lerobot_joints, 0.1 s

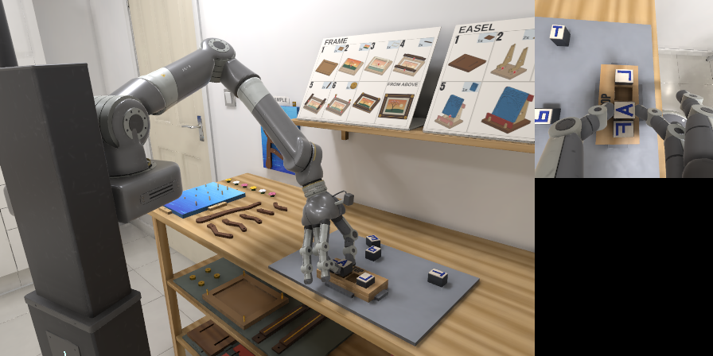R joints -4 69 -56 121 76 24 88, 309 -430 65, -20 -45 -87, -94 34 4, 30, tips 0 -27 175, 30 95 176, 0 26 177, -30 96 176. Torso joints 871. Camera -496 -721 555, 82 50 -30, 50 -86 -6
{"j1.pos": -3.9, "j2.pos": 68.8, "j3.pos": -55.5, "j4.pos": 121.3, "j5.pos": 75.7, "j6.pos": 24.4, "j7.pos": 88.0, "grip.pos": 20, "thumb_x.pos": 0.0, "thumb_y.pos": -26.9, "thumb_z.pos": 175.4, "index_x.pos": 30.3, "index_y.pos": 94.5, "index_z.pos": 176.5, "middle_x.pos": 0.0, "middle_y.pos": 26.4, "middle_z.pos": 177.4, "ring_x.pos": -30.3, "ring_y.pos": 95.8, "ring_z.pos": 176.2, "t1.pos": 871.3}

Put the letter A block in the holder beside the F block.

{"j1.pos": -3.5, "j2.pos": 69.2, "j3.pos": -54.8, "j4.pos": 121.1, "j5.pos": 76.8, "j6.pos": 24.0, "j7.pos": 87.5, "grip.pos": 10, "thumb_x.pos": 0.0, "thumb_y.pos": -12.4, "thumb_z.pos": 170.3, "index_x.pos": 30.3, "index_y.pos": 94.4, "index_z.pos": 176.5, "middle_x.pos": 0.0, "middle_y.pos": 3.5, "middle_z.pos": 169.1, "ring_x.pos": -30.3, "ring_y.pos": 96.3, "ring_z.pos": 175.6, "t1.pos": 871.3}
